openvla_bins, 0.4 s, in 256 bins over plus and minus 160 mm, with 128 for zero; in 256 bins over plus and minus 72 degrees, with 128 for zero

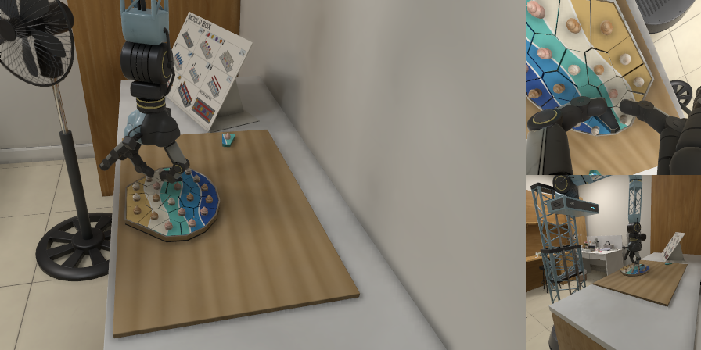R -249 4 998, -7 83 55, -93 -25 27, 17, tips 0 -21 158, 30 124 157, 0 19 160, -30 120 161. Base. Camera 615, 6 -84 -54

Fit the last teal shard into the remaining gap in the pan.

156 94 169 130 107 114 30 128 128 128 128 128 128 128 128 128 128 128 128 128 128 128
